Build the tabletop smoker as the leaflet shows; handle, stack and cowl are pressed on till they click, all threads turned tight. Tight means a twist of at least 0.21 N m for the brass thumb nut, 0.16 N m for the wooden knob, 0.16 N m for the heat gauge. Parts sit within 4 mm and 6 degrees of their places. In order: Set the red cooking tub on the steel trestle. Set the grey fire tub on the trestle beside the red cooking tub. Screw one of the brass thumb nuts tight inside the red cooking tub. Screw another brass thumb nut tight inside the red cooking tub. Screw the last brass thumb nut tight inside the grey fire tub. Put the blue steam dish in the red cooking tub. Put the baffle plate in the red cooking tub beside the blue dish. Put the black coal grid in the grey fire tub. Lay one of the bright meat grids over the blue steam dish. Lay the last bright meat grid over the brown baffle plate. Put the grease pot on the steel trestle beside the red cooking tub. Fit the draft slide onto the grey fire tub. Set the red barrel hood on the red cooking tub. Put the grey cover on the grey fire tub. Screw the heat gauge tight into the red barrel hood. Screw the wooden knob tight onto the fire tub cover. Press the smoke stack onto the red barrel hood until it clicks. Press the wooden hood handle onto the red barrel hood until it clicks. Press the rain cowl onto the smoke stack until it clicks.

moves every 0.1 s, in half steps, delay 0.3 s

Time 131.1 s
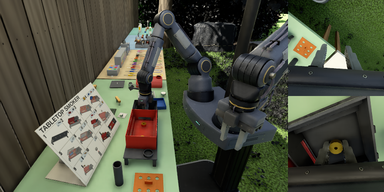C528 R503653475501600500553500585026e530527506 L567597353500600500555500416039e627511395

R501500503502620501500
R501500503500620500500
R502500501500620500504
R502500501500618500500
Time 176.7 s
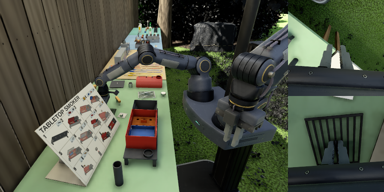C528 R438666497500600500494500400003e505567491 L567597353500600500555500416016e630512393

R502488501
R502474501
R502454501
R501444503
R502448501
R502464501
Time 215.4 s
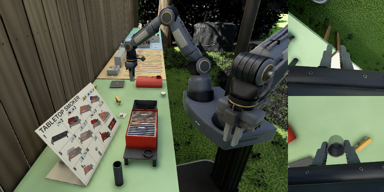C528 R481628545500600500475500403035e538522520 L567597353500600500555500416016e630512392

R523490374500470500500
R524490373500470500500
R524490373498470499500
R523490374498470499500
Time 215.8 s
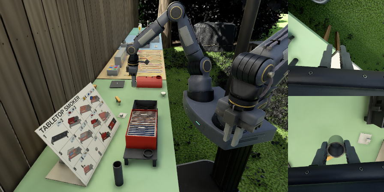C528 R485626518500600500497500400035e545517511 L567597353500600500555500416016e630512392

R524490373500470500500
R524488373500470500500
R524488373498470499500
R523490374498470499500e506510443
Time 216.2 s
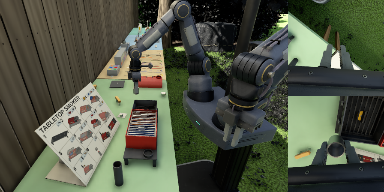C528 R490624490500600500520500402035e549515503 L567597353500600500555500416016e630512392

R523490374499470502500e504514438
R523490374500470500500e503516439
R524490373498470499500e500522437
R523490374498470499500
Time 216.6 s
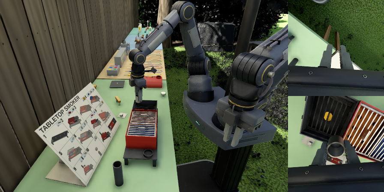C528 R495622462501600501542500409035e550517491 L567597353500600500555500416016e630512392

R522490376497470501500
R524494377497470501500
R522504376500470500500
R521526382500472500500
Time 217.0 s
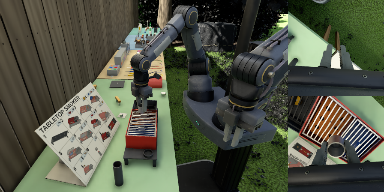C528 R499620434501600501561500421035e550521477 L567597353500600500555500416016e630512392

R519552397498476499500
R514578429497482501500
R506592462497490501500
R502578485
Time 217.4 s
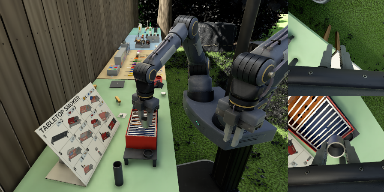C528 R504622407501600501577500436035e548531462 L567597353500600500555500416016e630512392

R501548498
R500522504
R500506504
hold
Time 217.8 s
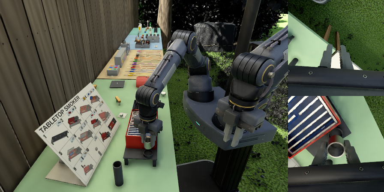C528 R506639395501600501583500444035e545543452 L567597353500600500555500416016e630512393

hold
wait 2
R501498505
hold
hold
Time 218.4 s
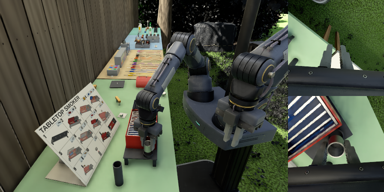C528 R505642395501600500582499443035e544545451 L567597353500600500555500416016e630512393

hold
R502506504
R505516508
R503526506
R502530504
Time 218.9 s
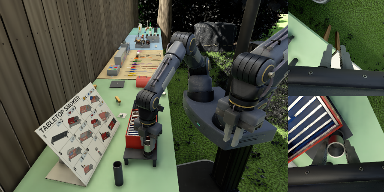C528 R505642396501600500582500443035e544545451 L567597353500600500555500416016e630512392

R502526501
R502518501
hold
R502502504
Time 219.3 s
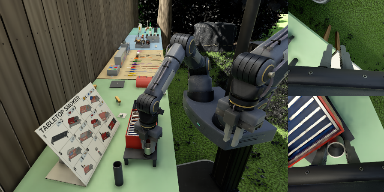C528 R506648396501600500582500443035e544547450 L567597353500600500555500416016e630512392

hold
hold
R502498501502500501512
hold
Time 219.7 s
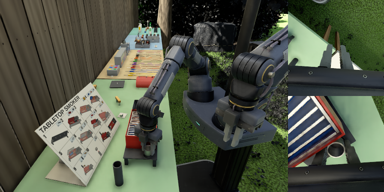C528 R506650396501600500582499443035e543548449 L567597353500600500555500416016e630512393

hold
hold
hold
hold
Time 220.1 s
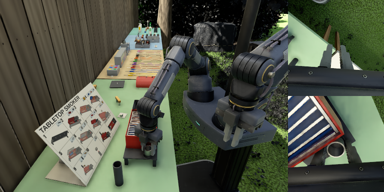C528 R506650396500600501582500443045e544548449 L567597353500600500555500416016e630512393

R501490503
R501476503e510488503
R500448507500498500487e513474510
R499418513
R489400531500498500500
R476402556503496499500
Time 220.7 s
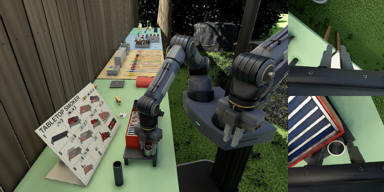C528 R506648396500600501582500443047e544547449 L567597353500600500555500416016e630512392

R463414587505494499500
R459440601506492497500
R451462610506490497500
R448480616508490498500
